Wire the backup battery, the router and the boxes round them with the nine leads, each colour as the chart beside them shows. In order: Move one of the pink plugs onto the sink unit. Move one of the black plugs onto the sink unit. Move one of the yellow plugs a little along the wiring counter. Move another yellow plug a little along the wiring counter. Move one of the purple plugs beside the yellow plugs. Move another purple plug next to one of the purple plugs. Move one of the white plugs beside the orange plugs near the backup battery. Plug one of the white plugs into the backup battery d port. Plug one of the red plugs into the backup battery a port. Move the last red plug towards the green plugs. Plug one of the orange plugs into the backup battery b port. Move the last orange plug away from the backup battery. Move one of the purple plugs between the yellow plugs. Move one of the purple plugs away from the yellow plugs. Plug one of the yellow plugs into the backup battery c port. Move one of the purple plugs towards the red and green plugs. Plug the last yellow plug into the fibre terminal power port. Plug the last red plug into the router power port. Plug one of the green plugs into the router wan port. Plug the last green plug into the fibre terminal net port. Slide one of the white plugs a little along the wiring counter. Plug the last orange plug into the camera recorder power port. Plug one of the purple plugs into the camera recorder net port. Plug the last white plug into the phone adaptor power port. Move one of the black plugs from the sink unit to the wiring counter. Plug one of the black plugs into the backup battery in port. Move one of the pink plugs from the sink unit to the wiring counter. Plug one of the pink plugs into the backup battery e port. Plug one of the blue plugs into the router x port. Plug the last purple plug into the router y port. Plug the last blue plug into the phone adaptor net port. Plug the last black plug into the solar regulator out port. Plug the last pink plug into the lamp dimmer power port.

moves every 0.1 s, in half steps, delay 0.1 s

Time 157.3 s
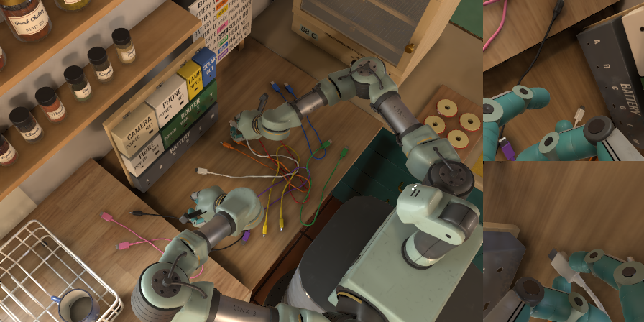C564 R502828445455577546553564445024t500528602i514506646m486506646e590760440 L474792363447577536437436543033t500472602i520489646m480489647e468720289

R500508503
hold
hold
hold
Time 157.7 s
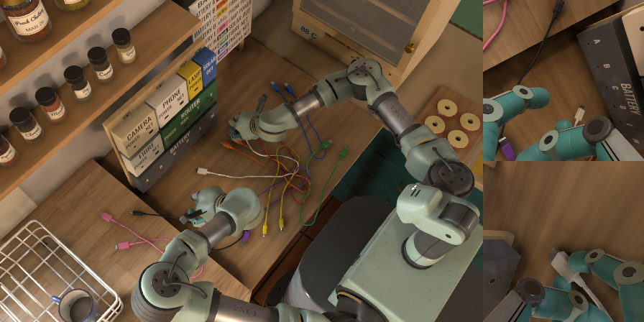C564 R501830446456577547553564445024t500528602i514506646m486506646e590760440 L474792363447577537437436543033t500472602i520489646m480489647e468720289

hold
hold
Ri508505499m492505499
Ri507504499m493504499
Ri507504499m493504499
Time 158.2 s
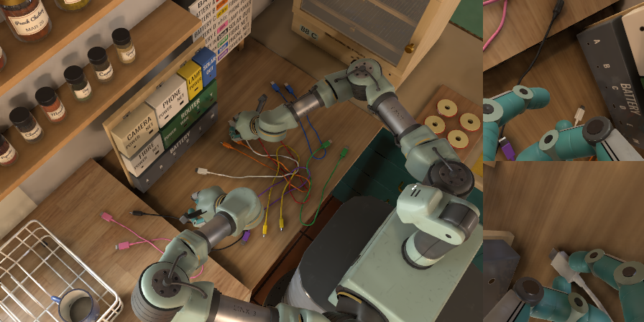C564 R501830446456577547553564445026t500528602i516508645m484507645e590760440 L474792363447577537437436543033t500472602i520489646m480489647e468720289

Ri507503500m491505499
Ri502501501m491506501
Ri500500502m492506502
Ri498499503m497504504
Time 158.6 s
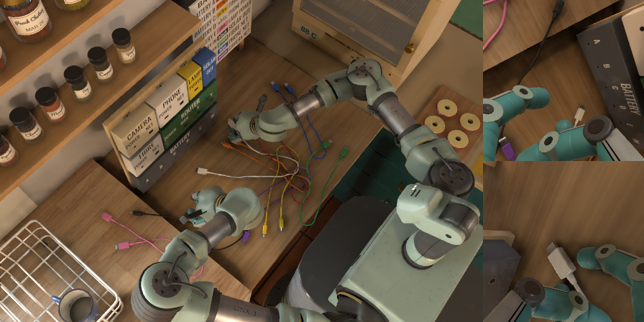C564 R501830446456577547553564445037t500528602i522510645m475511644e590760440 L474792363447577537437436543033t500472602i520489646m480489647e468720289

Ri496499503m505501503
Ri496499502m509499502
R502502499i496500500m510499502
Ri498501498m511499500
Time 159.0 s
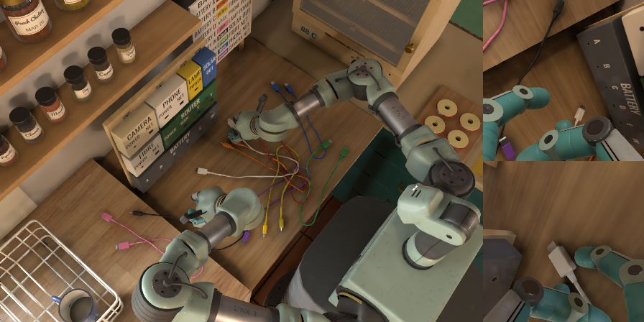C564 R501829445456577547553564445032t500528602i519508648m480510647e590760440 L474792363447577537437436543033t500472602i520489646m480489647e468720289

Ri503505498m507500499
Ri506506499m502502498
Ri507505498m492504498
Ri508505499m491502499
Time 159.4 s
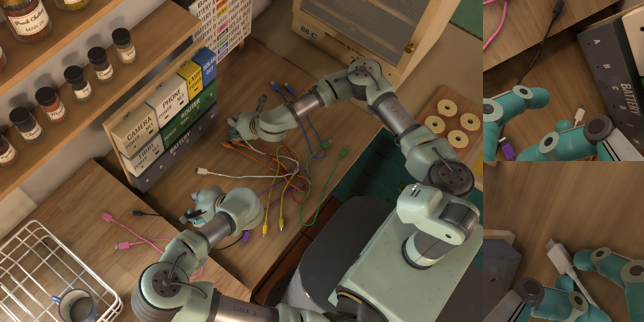C564 R501830446456577547553564445028t500528602i519510645m487509646e590760440 L474792363447577536437436543033t500472602i520489646m480489647e468720289

Ri508504500m491501500
R502492499i507502503m491501502 L504498505500498500500
R502484499i500498503m491501502 L509500516500496500500
R504466499i493495502m494501503 L518506540500492500500
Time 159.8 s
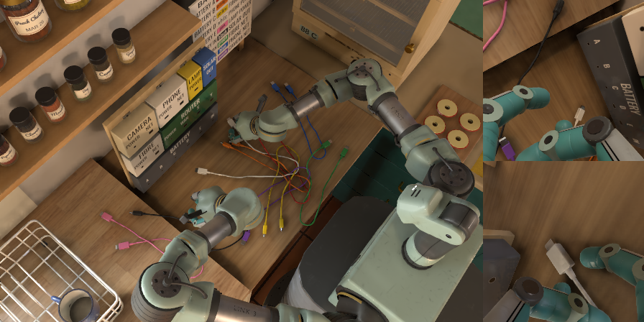C564 R501830445456577547553564445039t500528602i526512645m477510646e590760440 L474792364447577536436436543033t500472602i520489646m480489647e468720290

R512442498500496503500i493496502m502500501 L528512568500488500500
R524420498498492501500i494498500m506500500 L536520587500484500500
R526432497i498502500m507500499 L532518572500486500500
R519456497500494500500i500503499
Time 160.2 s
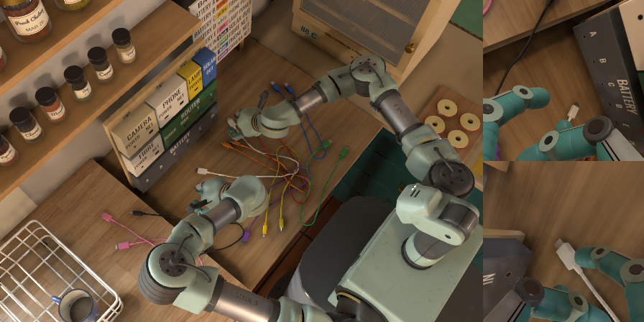C564 R503821445454576546554564446034t500528602i519509647m477511647e594754442 L478795374445577533433436538033t500472602i520489646m480489647e472722306

Ri501502500
R502494496
hold
hold
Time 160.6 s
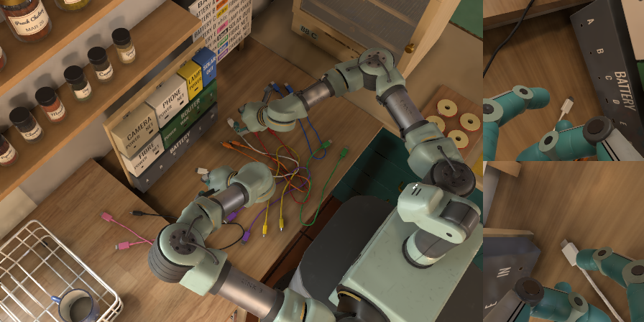C564 R505818445454576545555564447033t500528602i520511647m479511647e595753443 L480796377444577531433436537033t500472602i520489646m480489647e473722308

hold
R514480498500496500500 L507504512500498500500
R529458497500492500500 L514512530500494500500
R550428497500486500500 L524528556500488500500
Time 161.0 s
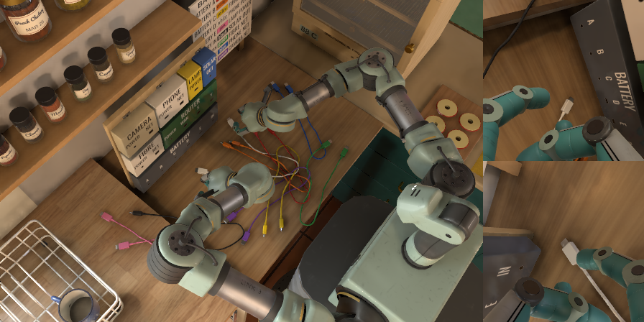C564 R505817445453577544556564447034t500528602i520511647m479511647e597751444 L480796378444577531432436537033t500472602i520489646m480489647e474723310

R570408496500480500500 L532542578500482503500
R587398498500476500500 L535558588500480503500
R597394497500474500500 L535570591501478502500
R601398499500472500500 L528582581500478500500e566566601
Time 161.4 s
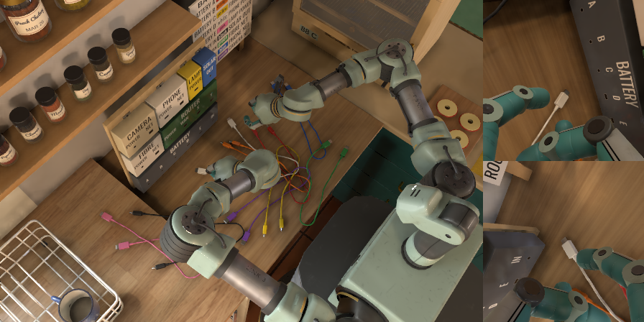C564 R516803445449576539561565454033t500528602i520511647m479511647e613743447 L484804390441577525430436530033t500472602i520489646m480489647e482730326

R604400499500472500500 L521588569500478500500e566564588
R607404499500472500500 L514580548500482500500
R608406501500472500500 L509564532503486500500
R612408503499472498500 L504538515
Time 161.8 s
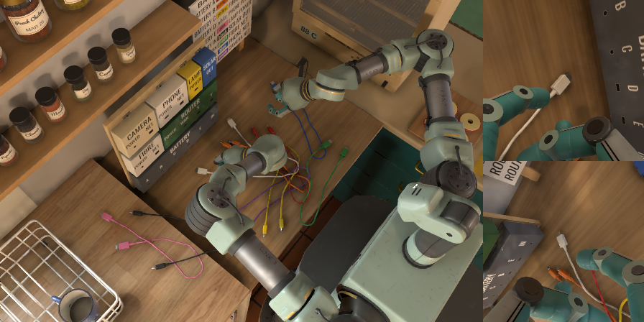C564 R533788445443576531567565463034t500528602i520511647m479511647e636737446 L487817401438577517427436522033t500472602i520489646m480489647e491740339

R612410503499472498500 L501518504
R612410503500472500500
R608414504500474500500
R593424502500476500500
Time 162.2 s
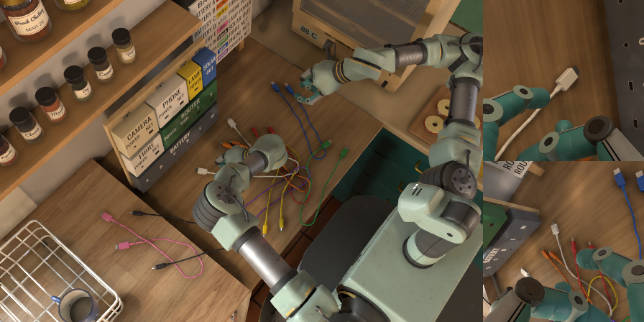C564 R550774446439576522572565474033t500528602i520511647m480511647e658737440 L488821403438577517426436520033t500472602i520489646m480489647e492742340

R572440502500482500500
R544462500500488500500
hold
hold
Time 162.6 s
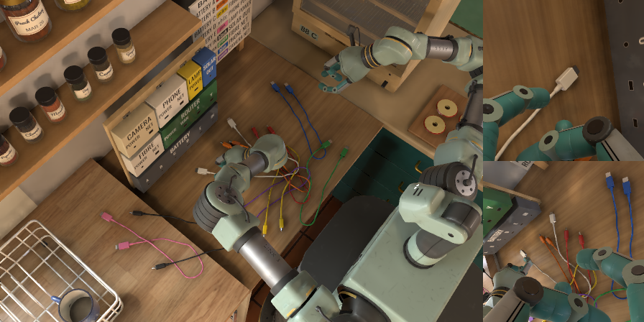C564 R562765447437576516574565481033t500528602i520511647m480511647e666739436 L488821403438577517426436520033t500472602i520489646m480489647e492742340

hold
hold
Li492504501m508504500
hold
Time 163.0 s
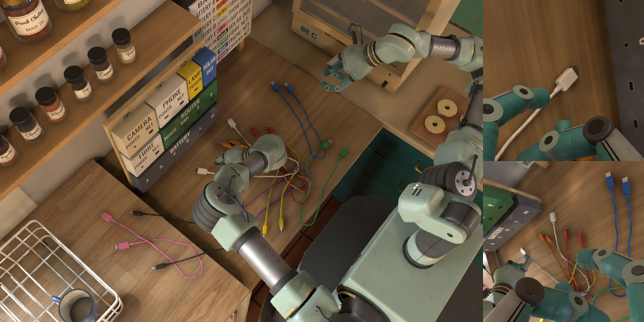C564 R562765447437576516574565481033t500528602i520511647m480511647e667739436 L487821403438577517426436520033t500472602i520489646m480489647e492742340

Li492504500
hold
hold
hold
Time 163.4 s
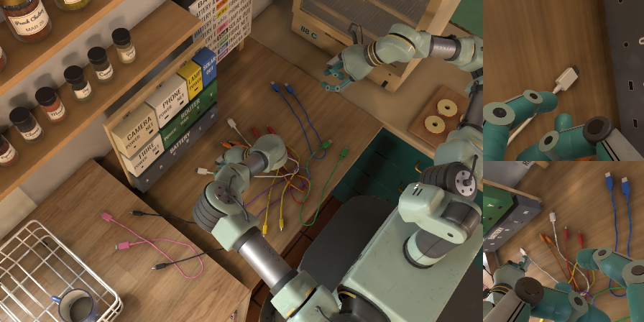C564 R562765447437576516574565481033t500528602i520511647m480511647e666739436 L488821403438577517426436520022t500472602i512493647m488493647e492742340

hold
hold
hold
hold
hold
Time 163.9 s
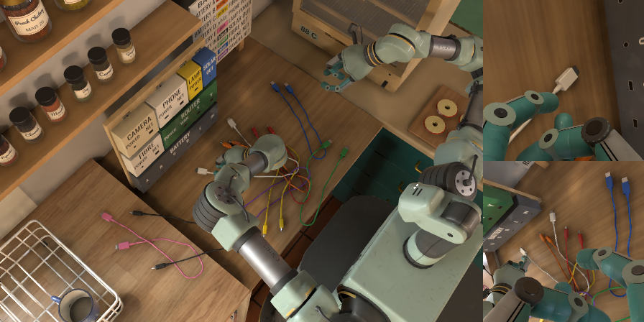C564 R562765447437576516574565481033t500528602i520511647m480511647e666739436 L488821403438577517426436520021t500472602i512493647m488493647e492742340

L493506501500496500500
L484516503500494500500
L474528506500490500500
L470536507500488500500
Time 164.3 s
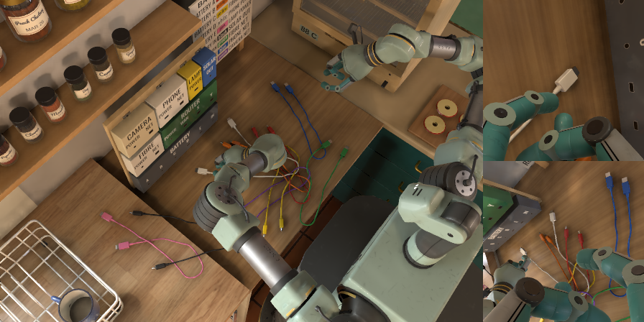C564 R562765447437576516574565481033t500528602i520511647m480511647e666739436 L486823403438577516426436518021t500472602i512493647m488493647e492744340

L473540505t500500498
L480536504500494500500
L484526500
L489514499
